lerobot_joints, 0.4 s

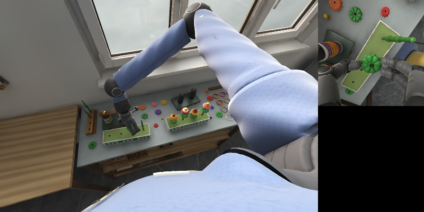R joints 88 11 -119 114 -63 -13 -15, 539 60 872, 0 1 -100, -91 -42 0, 46, tips 0 -35 159, 15 33 160, -15 34 160. Torso joints 850. Base. Head -15 55. Camera 127 -22 1655, 55 -15 -82, -26 -97 0
{"j1.pos": 88.4, "j2.pos": 11.2, "j3.pos": -118.7, "j4.pos": 114.0, "j5.pos": -63.5, "j6.pos": -13.1, "j7.pos": -14.7, "grip.pos": 30, "thumb_x.pos": 0.0, "thumb_y.pos": -35.1, "thumb_z.pos": 158.7, "index_x.pos": 15.2, "index_y.pos": 33.2, "index_z.pos": 159.6, "middle_x.pos": -15.2, "middle_y.pos": 34.1, "middle_z.pos": 160.2, "t1.pos": 850.3, "forward.pos": 0.0, "left.pos": 0.0, "turn_left.pos": 0.0, "pan.pos": -15.0, "tilt.pos": 55.0}

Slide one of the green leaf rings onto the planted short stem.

{"j1.pos": 88.1, "j2.pos": 11.2, "j3.pos": -118.9, "j4.pos": 113.9, "j5.pos": -63.3, "j6.pos": -13.4, "j7.pos": -14.9, "grip.pos": 28, "thumb_x.pos": 0.0, "thumb_y.pos": -32.9, "thumb_z.pos": 157.9, "index_x.pos": 15.2, "index_y.pos": 32.0, "index_z.pos": 159.1, "middle_x.pos": -15.2, "middle_y.pos": 32.2, "middle_z.pos": 159.7, "t1.pos": 850.2, "forward.pos": 0.0, "left.pos": 0.0, "turn_left.pos": 0.0, "pan.pos": -14.9, "tilt.pos": 54.9}
